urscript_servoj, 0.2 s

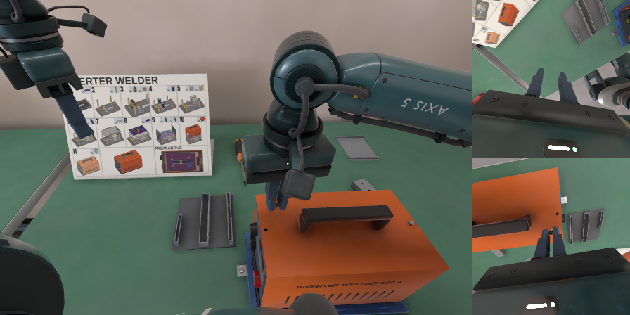R joints 96 11 -81 107 -81 98 -108, 341 30 1010, 0 1 -100, -43 91 1, 8. L joints 151 78 -123 116 -67 109 9, 328 369 1097, -1 0 -100, -50 -87 0, 30. Torso joints 361. Base. Head 17 41. Camera 110 25 1297, 72 23 -66, 30 -95 0
servoj([1.6759, 0.1894, -1.4070, 1.8602, -1.4213, 1.7094, -1.8907]) # right
rq_move(237) # right
servoj([2.6281, 1.3670, -2.1418, 2.0286, -1.1765, 1.9111, 0.1484]) # left
rq_move(186) # left
set_torso([0.361])
set_base([0.000, 0.000, 0.0000])
set_head([0.3054, 0.7169])

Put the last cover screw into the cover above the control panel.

servoj([1.6618, 0.1599, -1.4073, 1.9127, -1.4282, 1.7002, -1.9592]) # right
rq_move(255) # right
